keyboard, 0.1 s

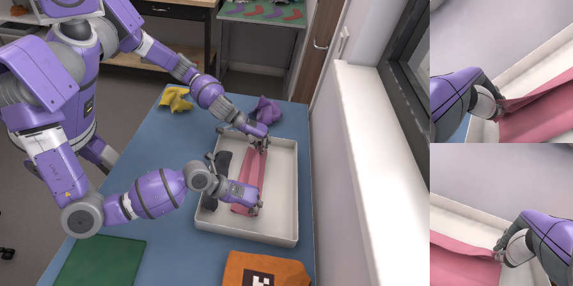R 134 709 474, 33 93 18, 91 -27 -30, 0, tips 14 40 124, 21 51 126, 5 50 125, -12 47 122. L 193 717 712, 30 95 -7, -92 31 22, 0, tips 12 -47 123, 22 -51 126, 1 -51 125, -12 -47 122. Base. Camera 762, 2 69 72, 100 -3 0

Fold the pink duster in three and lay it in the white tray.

R> a4 f2 w1 l1 L> a4 f1 l1
